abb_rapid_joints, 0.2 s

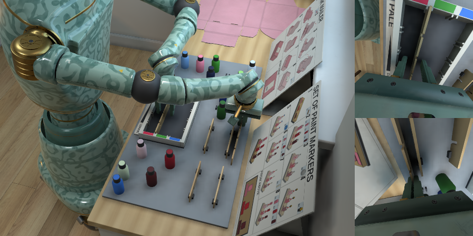R joints 95 1 -87 32 119 -91 -32, 678 -48 33, 0 20 -98, -100 1 0, 3. L joints 89 2 -90 96 110 -110 40, 421 -69 36, 0 -1 -100, 100 0 0, 36. Torso joints 198. Base. Camera 718 -927 983, -19 65 -74, 96 28 -1
T_ROB_R: MoveAbsJ [94.5,0.7,-87.2,32.4,119.4,-91.3,-32.0], vmax, fine, tool0;
T_ROB_R: g_MoveTo 3.2;
T_ROB_L: MoveAbsJ [89.3,1.7,-90.4,96.1,109.8,-110.1,40.1], vmax, fine, tool0;
T_ROB_L: g_MoveTo 36.0;
Set_torso [197.5];
Set_base [0.0,0.0,0.0];

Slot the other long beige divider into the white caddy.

T_ROB_R: MoveAbsJ [94.5,0.8,-87.2,32.5,119.4,-91.2,-31.9], vmax, fine, tool0;
T_ROB_R: g_MoveTo 0.3;
T_ROB_L: MoveAbsJ [91.8,1.9,-89.9,97.1,112.7,-110.9,41.1], vmax, fine, tool0;
Set_base [0.1,0.0,0.0];
